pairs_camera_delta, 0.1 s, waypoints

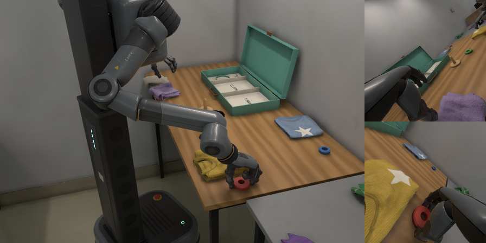R 193 194 1094, 6 88 48, 94 -21 27, 51, tips 17 10 123, 26 78 125, 6 77 124, -13 42 57. L -82 -249 1727, 45 83 32, -85 29 44, 69, tips 17 -4 123, 27 -90 124, 6 -90 125, -16 -90 121. Base. Camera 725, -5 -87 -48

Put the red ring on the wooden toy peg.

R: position x=-2 y=-26 z=-15 grip=-14 thumb thumb_x=+1 thumb_y=+12 thumb_z=-1 index index_x=-1 index_y=-6 index_z=+0 middle middle_x=+0 middle_y=-6 middle_z=-1 ring ring_x=+0 ring_y=+1 ring_z=-1 | L: position x=+1 y=-1 z=+0 rotation rx=-0.1 ry=-0.1 rz=-0.4 grip=+1 thumb thumb_x=+0 thumb_y=+1 thumb_z=+0 index index_x=+0 index_y=+0 index_z=+0 middle middle_x=+0 middle_y=+0 middle_z=+0 ring ring_x=+0 ring_y=+0 ring_z=+0
